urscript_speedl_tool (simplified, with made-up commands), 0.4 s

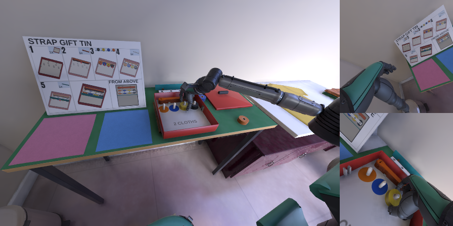R 112 372 467, 0 100 0, -42 0 91, 32, tips 15 14 124, 14 78 125, 7 45 63, -10 43 56, -22 42 51. L -439 47 118, 0 100 0, 37 0 -93, 96, tips 15 12 123, 21 -106 124, 4 -106 125, -13 -107 122, -28 -104 102. Base. Head -22 30. Camera 396, 6 69 72, 100 -9 0

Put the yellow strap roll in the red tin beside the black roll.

right: speedl(in_tool([0.001, 0.000, -0.005, 0.00, 0.00, 0.00]), a=5)
right: rq_move(163)
right: set_thumb([0.000, 0.000, 0.000])
right: set_index([0.000, 0.002, 0.000])
right: set_middle([0.000, 0.000, 0.000])
right: set_ring([0.000, 0.000, 0.000])
right: set_little([0.000, 0.000, 0.000])
left: speedl(in_tool([0.000, 0.000, 0.000, 0.00, 0.00, 0.00]), a=5)
left: rq_move(0)
left: set_thumb([0.000, 0.000, 0.000])
left: set_index([0.000, 0.000, 0.000])
left: set_middle([0.000, 0.000, 0.000])
left: set_ring([0.000, 0.000, 0.000])
left: set_little([0.000, 0.000, 0.000])
set_base([0.000, 0.000, 0.000])
set_head([0.00, 0.00])
